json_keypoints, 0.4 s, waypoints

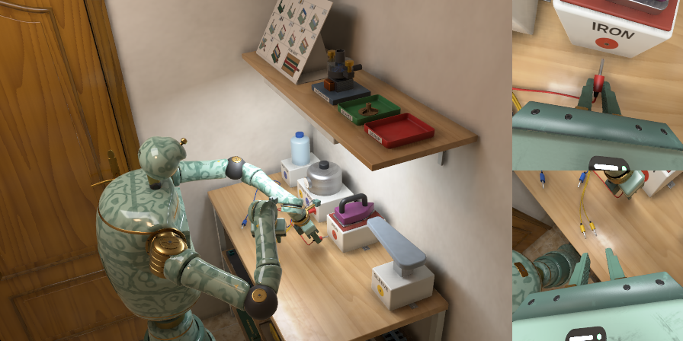R 412 -111 1086, 21 42 -88, 93 -37 5, 30. L 620 38 913, 44 3 -90, 8 -100 0, 16. Base. Camera 123 -1395 2166, 17 84 -52, 96 -25 -9
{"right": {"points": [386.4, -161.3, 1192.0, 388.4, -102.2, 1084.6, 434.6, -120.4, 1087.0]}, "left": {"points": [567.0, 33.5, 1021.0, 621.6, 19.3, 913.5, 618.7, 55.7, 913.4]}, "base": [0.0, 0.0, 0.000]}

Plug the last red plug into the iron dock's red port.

{"right": {"points": [386.3, -161.2, 1192.1, 388.3, -102.2, 1084.7, 434.5, -120.4, 1087.1]}, "left": {"points": [592.5, 35.1, 1020.6, 646.5, 29.0, 913.1, 644.9, 49.3, 913.1]}}
